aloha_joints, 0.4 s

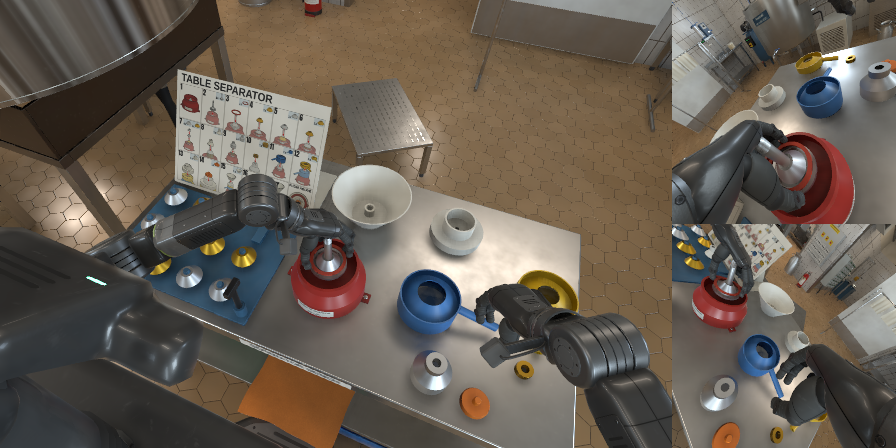R joints 105 89 -96 124 89 -57 6, 398 -329 194, 1 0 -100, 86 50 1, 26, tips 15 26 124, 24 67 125, 7 67 125, -10 41 66, -21 40 59. L joints 53 23 -50 106 51 -77 19, 471 -3 111, -7 -11 -99, -71 70 -3, 75, tips 15 -2 124, 24 -93 126, 7 -91 126, -10 -40 65, -22 -39 58. Torso joints 257. Base. Camera 62 -188 810, 56 23 -79, 39 -92 1
[0.927, 0.408, -0.873, 1.851, 0.896, -1.342, 0.323, 0.78, 0.015, -0.002, 0.124, 0.024, -0.093, 0.126, 0.007, -0.091, 0.126, -0.010, -0.040, 0.065, -0.022, -0.039, 0.058, 1.833, 1.556, -1.683, 2.169, 1.551, -0.986, 0.102, 0.27, 0.015, 0.026, 0.124, 0.024, 0.067, 0.125, 0.007, 0.067, 0.125, -0.010, 0.041, 0.066, -0.021, 0.040, 0.059, 0.257, 0.000, 0.000, 0.000]

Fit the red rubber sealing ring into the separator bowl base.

[0.925, 0.409, -0.874, 1.853, 0.894, -1.341, 0.323, 0.80, 0.015, -0.001, 0.124, 0.024, -0.094, 0.126, 0.007, -0.093, 0.126, -0.010, -0.040, 0.065, -0.021, -0.039, 0.059, 1.834, 1.556, -1.683, 2.169, 1.551, -0.987, 0.102, 0.27, 0.014, 0.027, 0.124, 0.025, 0.068, 0.125, 0.007, 0.067, 0.125, -0.010, 0.041, 0.065, -0.021, 0.040, 0.059, 0.257, 0.000, 0.000, 0.000]
